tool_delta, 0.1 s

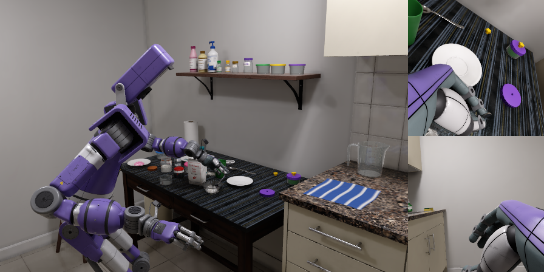R -39 559 908, 82 58 -3, 34 -52 -78, 35, tips 15 22 124, 24 72 125, 6 72 125, -10 40 66. L 101 595 1640, 62 49 -61, -44 -42 -79, 0, tips 16 -40 124, 24 -51 125, 6 -52 125, -10 -43 56. Base. Camera 710, -1 23 97, 100 2 0

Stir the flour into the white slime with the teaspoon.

R500500500500500500499t500500500r500500499 L492494483500500500500t503479491i497511495m499507496r500500500 B500500500
